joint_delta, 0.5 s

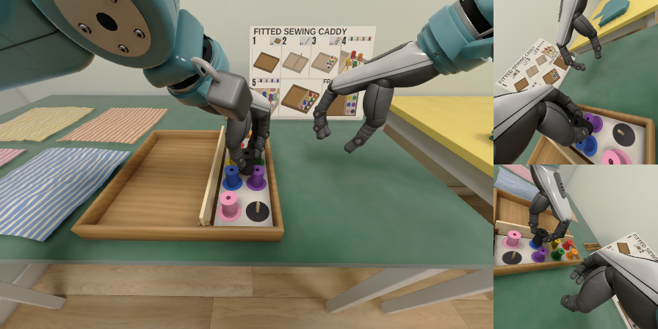R joints 135 52 -71 118 -83 82 -146, 543 -154 915, 0 1 -100, 80 60 0, 34, tips 15 22 125, 21 71 125, 4 71 125. L joints 137 26 -77 116 85 -80 57, 523 -3 891, 0 -2 -100, -80 60 -1, 20, tips 15 -28 124, 21 -62 126, 4 -64 125. Torso joints 20. Base. Head 0 42. Camera 303 0 1069, 74 0 -67, 0 -100 0

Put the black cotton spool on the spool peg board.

R503548496446541502376501t500499500i500500500 L499470509585487499593485t501488497i499508497m500504499 T498 B500500500
